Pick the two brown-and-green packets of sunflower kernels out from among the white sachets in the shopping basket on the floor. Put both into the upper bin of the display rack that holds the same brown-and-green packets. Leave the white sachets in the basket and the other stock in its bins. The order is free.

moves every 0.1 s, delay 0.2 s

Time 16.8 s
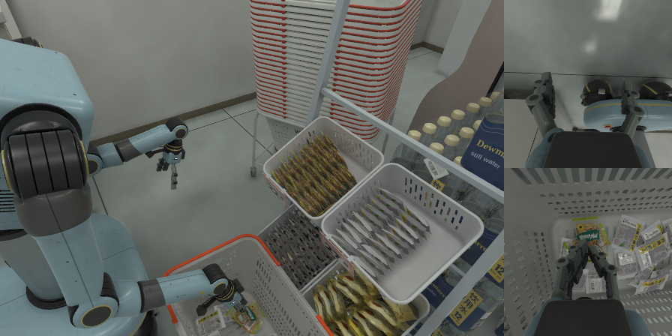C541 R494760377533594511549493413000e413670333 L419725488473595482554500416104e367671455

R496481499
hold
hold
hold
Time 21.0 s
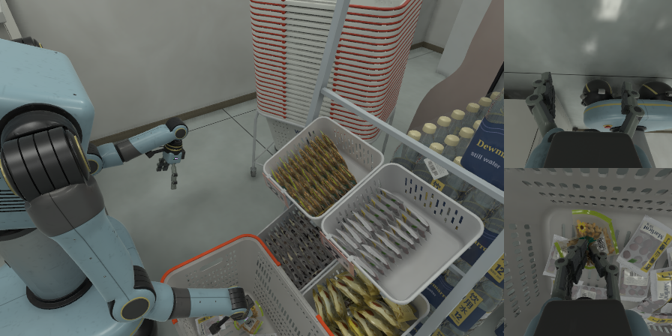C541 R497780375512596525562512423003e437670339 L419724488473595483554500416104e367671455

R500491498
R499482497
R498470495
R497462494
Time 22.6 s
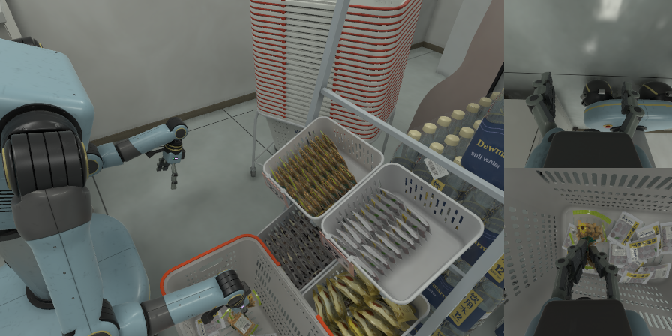C541 R495750370512596525562512423003e424667319 L419724488473595483554500416104e367671455

hold
hold
hold
hold
hold
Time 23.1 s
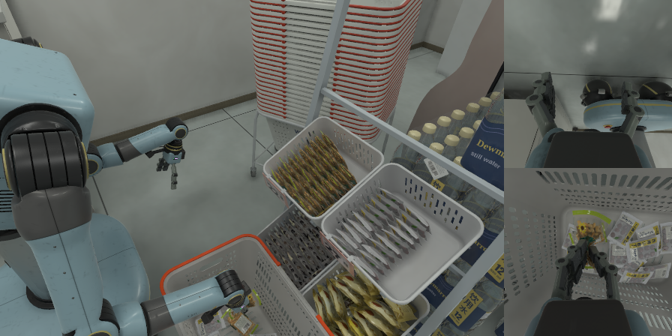C541 R495750370512596525562512423003e424667319 L419724488473595483554500416104e367671455

hold
hold
hold
hold
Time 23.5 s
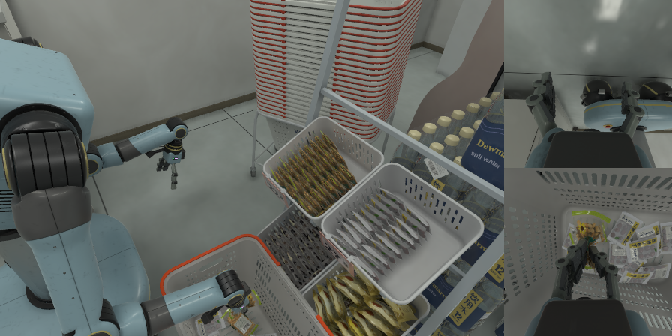C541 R495750370512596525562512423003e424667319 L419724488473595483554500416104e367671455

R501490499499503500500
R501478499498507501500
R502462498497512501500
R501453497496515501500
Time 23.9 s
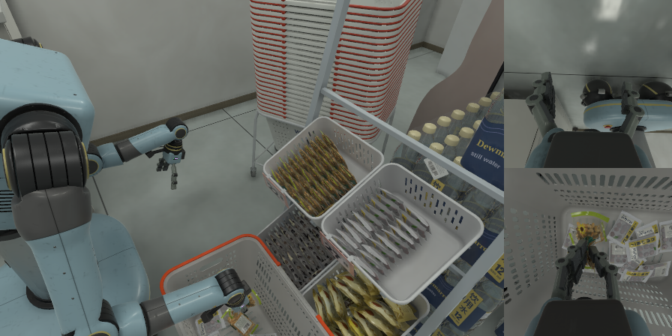C541 R495748370512596524560512421003e424667319 L419725488473595483554500416104e367671455

R503446496497517500500
R504444495497517500500
R505443495498517499500
R507442495499517498500
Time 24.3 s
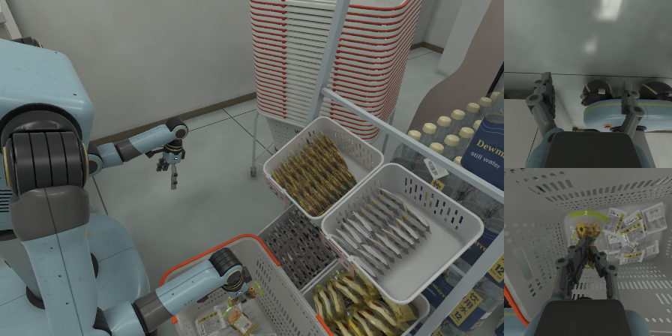C541 R496726369516597516540508409003e424664312 L419725488473595482554500416104e367671455

R508443494500517498500
R509443494500516497500
R511443495501515496500
R512443496502515496500
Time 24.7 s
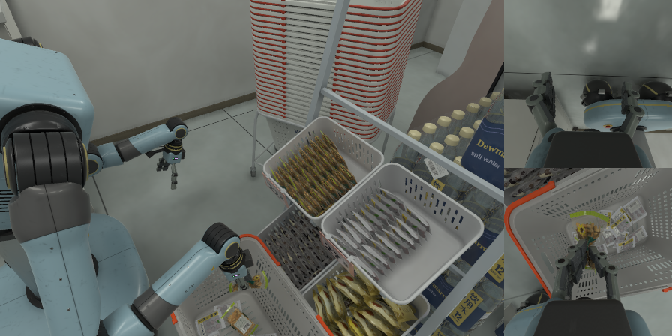C541 R499704366523597511519506402003e432659304 L419725488473595482554500416104e367671455

R514443497503515495500
R516443498504515494500
R519444498504515494500
R521445499505514493500
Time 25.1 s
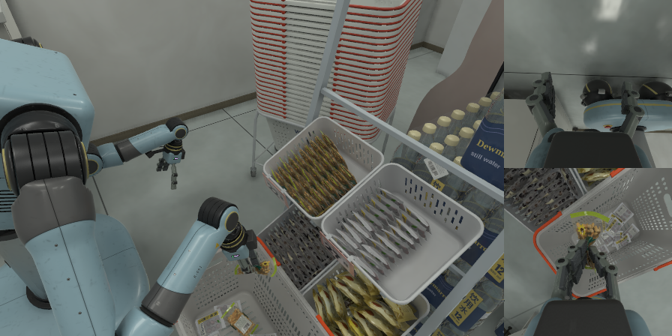C541 R503684365530595509501509400003e443653297 L419725488473595483554500416104e367671455

R523446502507514492500
R525447504508514492500
R528448506509514492500
R531450509510513491500
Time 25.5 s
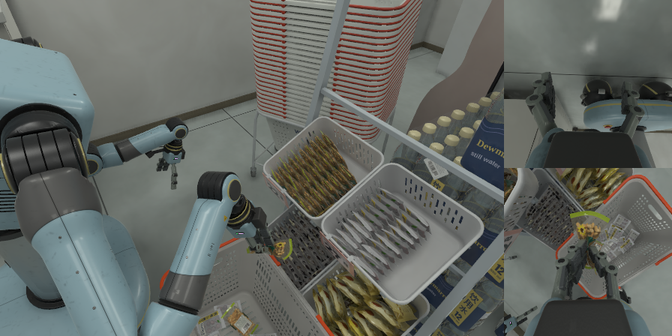C541 R512662366541591509483518403003e459640291 L419725488473595483554500416104e367671455

R534453512511513490500
R537457516512513490500
R540461520512513491500
R542465524512513491500
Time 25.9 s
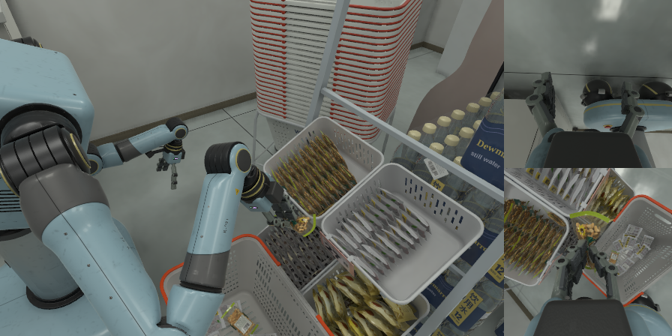C541 R526640370555582513467536413003e473637300 L419725488473595483554500416104e367671455

R543470528512513493500
R542475532511513494500
R540479536509514496500
R537483540507515498500
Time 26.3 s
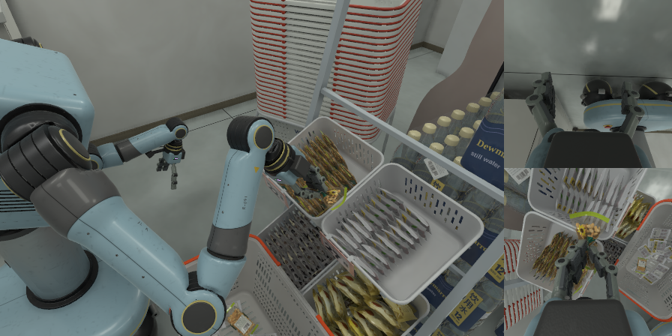C541 R541629379564575515458551425003e479645321 L419724488473595483554500416104e367671455

R532486544504516500500
R526489548501517503500
R518490549497517505500
R510491547495516506500
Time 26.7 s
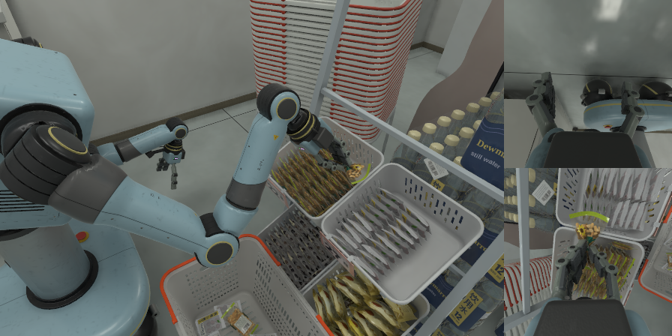C541 R557622397566575506441557442003e482645367 L419724488473595483554500416104e367671455

R504493538495512506500
R501495528496509504500
R499498515497505502500
hold
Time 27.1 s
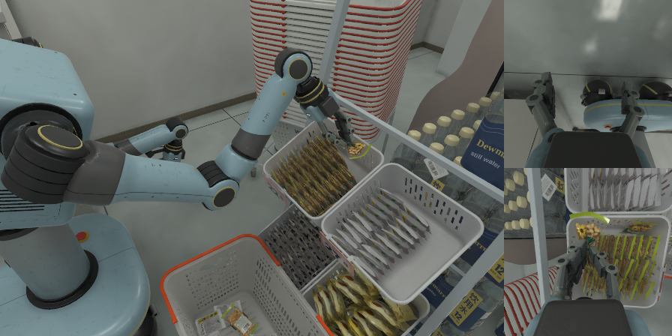C541 R560620412559580490427548451003e481633390 L419725488473595483554500416104e367671455

R499500501
hold
hold
hold
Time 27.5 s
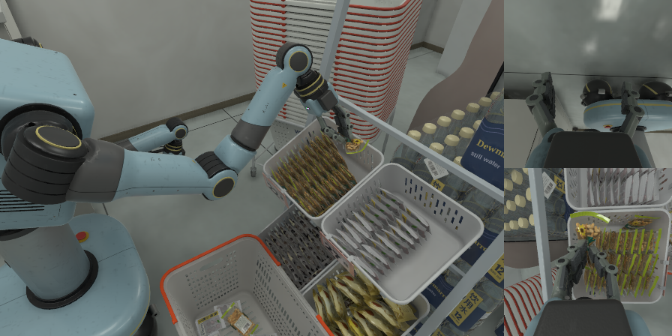C541 R560620414559580487426547452003e480632392 L419725488473595483554500416104e367671455

hold
R500499500
hold
hold
